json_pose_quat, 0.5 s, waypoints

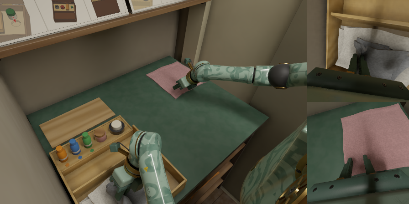R 652 -240 836, 62 -2 -79, -2 -100 1, 32. L 375 305 855, 4 43 -90, -2 -90 -43, 8. Base. Camera 135 416 1495, 53 -50 -69, -66 -75 4
{"right": {"position": [0.652, -0.240, 0.836], "rotation": [0.006, 0.945, -0.007, 0.328], "gripper": 0.032}, "left": {"position": [0.375, 0.305, 0.855], "rotation": [0.219, -0.975, 0.015, -0.019], "gripper": 0.008}, "base": [0.000, 0.000, 0.000]}

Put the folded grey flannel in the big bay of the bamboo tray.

{"left": {"position": [0.375, 0.313, 0.849], "rotation": [0.214, -0.977, 0.010, 0.000], "gripper": 0.000}}
